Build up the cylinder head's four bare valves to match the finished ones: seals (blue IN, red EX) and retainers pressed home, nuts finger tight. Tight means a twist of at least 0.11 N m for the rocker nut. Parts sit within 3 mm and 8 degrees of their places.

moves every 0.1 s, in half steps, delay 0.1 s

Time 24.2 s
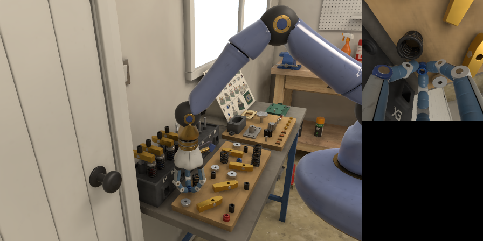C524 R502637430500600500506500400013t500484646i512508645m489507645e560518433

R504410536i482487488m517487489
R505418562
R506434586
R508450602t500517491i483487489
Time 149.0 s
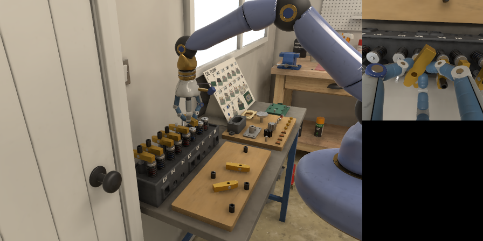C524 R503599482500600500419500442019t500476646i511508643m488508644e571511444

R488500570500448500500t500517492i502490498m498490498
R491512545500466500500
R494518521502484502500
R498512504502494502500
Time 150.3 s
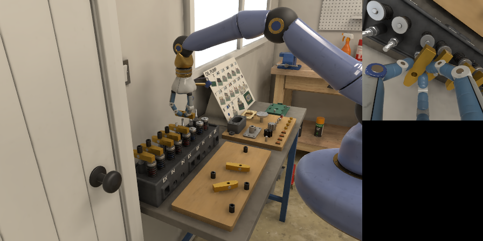C524 R500602496498600503450502413019t500475646i511508643m488508644e569520454

R500528500
R500532500
R500530500
R500524500
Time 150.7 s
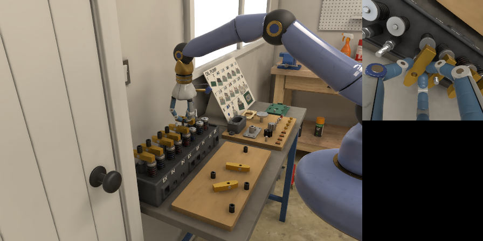C524 R500609496498600503450502413019t500475646i511507643m488508644e567521453

R502518500
R500514500
hold
hold
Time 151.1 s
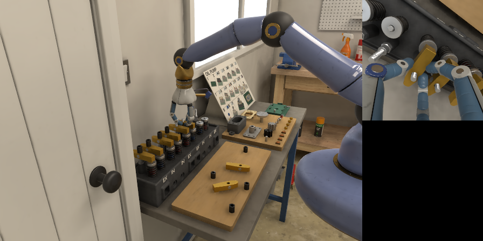C524 R500612496498600503450502413019t500475646i511507643m488508644e567522453

Rt500518492i501490498m499489498
hold
Rt500515494i498495499m502495499
Rt500505498i500497499m500497499
Rt500499500i501500500m499500500
Rt500498500i502500500m498500500
R500502500t500498500i503501500m497501500
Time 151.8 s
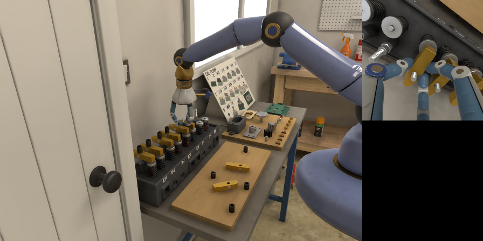C524 R500612496498600503450502413020t500474646i511508643m488508644e566522453

Rt500498500i503501500m497501500
Rt500497500i504502500m496501500
Ri503501500m497501500
Rt500500499
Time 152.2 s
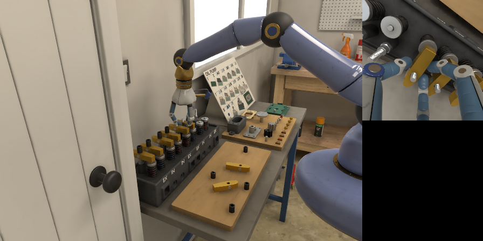C524 R500612496498600503450502413026t500471647i514510643m486510644e566523454

Rt500502499i505502501m495503501
R500496500t500502500i507503502m494503502
R502488500i507503503m493503503
R502474498500502500500t500500501i506502502m495502502
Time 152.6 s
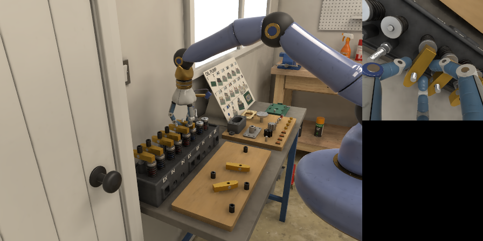C524 R500612496498600503450502413032t500472646i518512644m481512644e566522453

R507456487500514500500
R513446474500528500500m498501500
R521462459498546500500
R528486446496562500500i501501500
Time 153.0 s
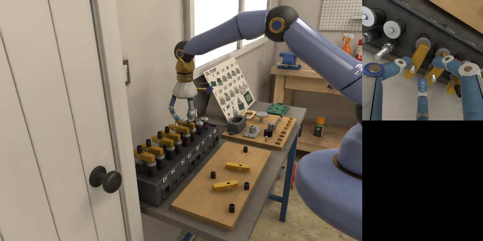C524 R501604493498600504442502419039t500472647i524513646m476514646e569517450

R529504440496568500500
R531514440498570500500
R533520440498570500500
R533522440498570500500
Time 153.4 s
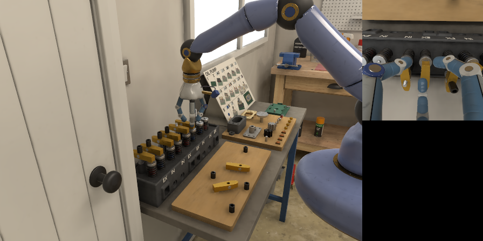C524 R508604480499600503408500461041t500472647i525514646m475514646e573507439

R531520440498570500500
R531520440496570500500
R531520440496570500500
R531522440498570500500
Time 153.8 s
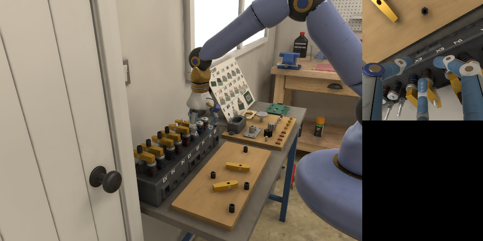C524 R514608469499600502400499506041t500472647i525514646m475514646e575503432

R531522440498570498500
R531520440498570498500
R531520440498570498500
R531522438498570500500e505490455
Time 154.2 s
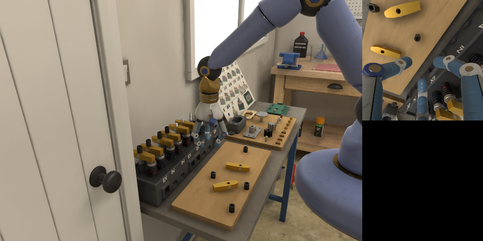C524 R521613456500600501416499555041t500472647i525514646m475514646e577500424

R531526438498570500500
R531532442500568500500
R528538448500560498500
R523542457498550498500
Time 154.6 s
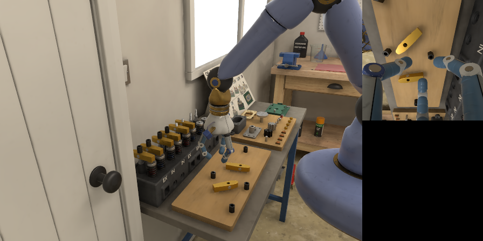C524 R527618443501600501454499589041t500472647i525514646m475514646e578499415

R513538472498532500500
R507530489500514500500
R504516498
hold
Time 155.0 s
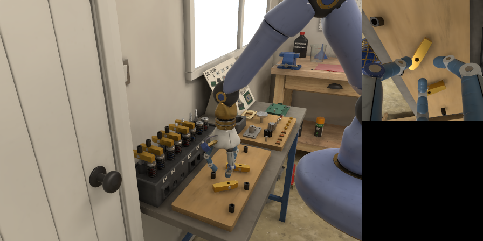C524 R531627437502600500479500598041t500472647i525514646m475514646e575501411

hold
hold
R498512498t500498500i501501501m499501501
R498526498498500500500
R498542500m499501500
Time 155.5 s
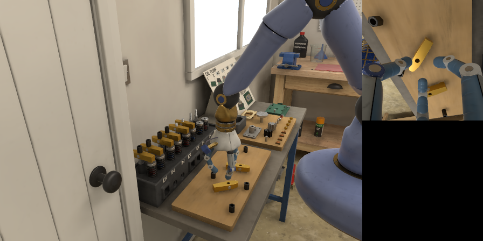C524 R531628436502600500478500598041t500472647i525514646m475514646e574501411

R500550500
R500542500
R500528500
R502512500
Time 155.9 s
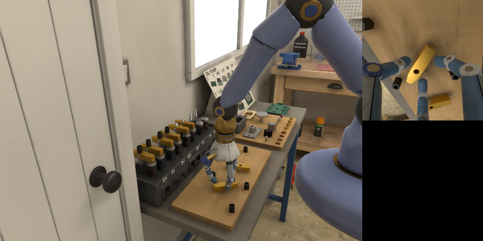C524 R531637436502600500478501598044t500470647i526515647m474515646e568506413

R502504500
hold
hold
Rt500505500i495497500m504497500
hold
